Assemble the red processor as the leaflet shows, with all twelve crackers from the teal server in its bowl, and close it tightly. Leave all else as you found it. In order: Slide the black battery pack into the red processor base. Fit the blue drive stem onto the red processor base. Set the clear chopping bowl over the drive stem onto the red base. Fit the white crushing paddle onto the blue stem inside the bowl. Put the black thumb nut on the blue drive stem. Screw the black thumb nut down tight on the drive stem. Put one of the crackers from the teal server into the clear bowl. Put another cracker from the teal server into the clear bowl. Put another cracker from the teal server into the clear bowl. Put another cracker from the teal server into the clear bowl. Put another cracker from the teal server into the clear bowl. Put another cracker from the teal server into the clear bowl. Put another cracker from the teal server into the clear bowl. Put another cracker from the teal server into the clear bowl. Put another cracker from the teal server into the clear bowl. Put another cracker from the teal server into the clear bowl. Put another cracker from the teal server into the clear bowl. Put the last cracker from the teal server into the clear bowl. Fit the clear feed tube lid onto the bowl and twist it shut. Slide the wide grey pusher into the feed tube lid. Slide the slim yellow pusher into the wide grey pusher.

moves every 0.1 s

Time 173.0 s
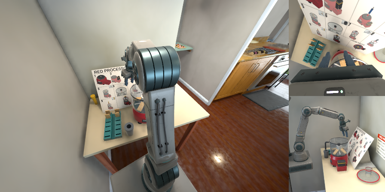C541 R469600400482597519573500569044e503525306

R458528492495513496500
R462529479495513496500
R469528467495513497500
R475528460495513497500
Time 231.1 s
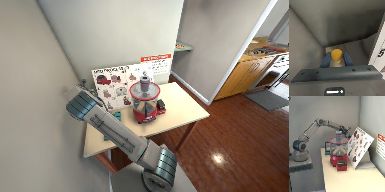C540 R383637419488571569598500517038e442564314

R509453478
R511449474
R512448471500500500500
R514449471
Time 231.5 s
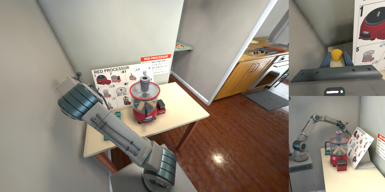C540 R386617409488571569598500518038e450550305

R521452474
R529454477500500500500
R537457482
R542460485
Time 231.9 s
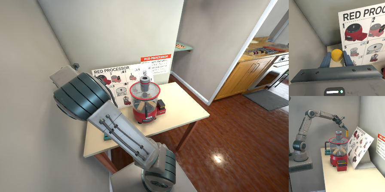C540 R397598399487571569598500518038e463536295

R546464488
R549466491
R551468493
R552470494
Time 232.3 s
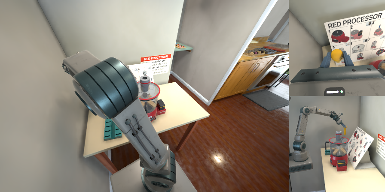C540 R416584394487571569598500518038e482526289

R552472495
R553472495
R554472496
R554471496
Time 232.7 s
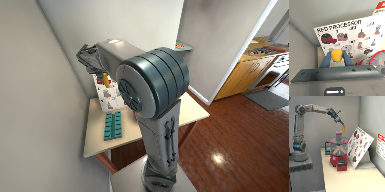C540 R438573392487571569598500518038e503521285

R553472496
R553472495
R553472495
R553472496
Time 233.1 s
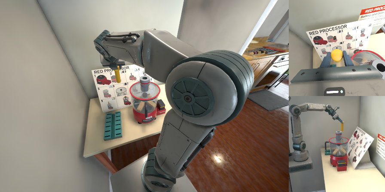C540 R460561389487571569598500518038e524520281

R553472496
R553472496e541508491
R554474495e540510492
R554477496
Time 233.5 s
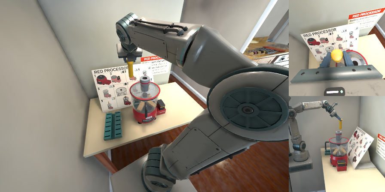C540 R481550387487571569598500518038e540523277

R551486496
R545496496
R531509497
R515515499
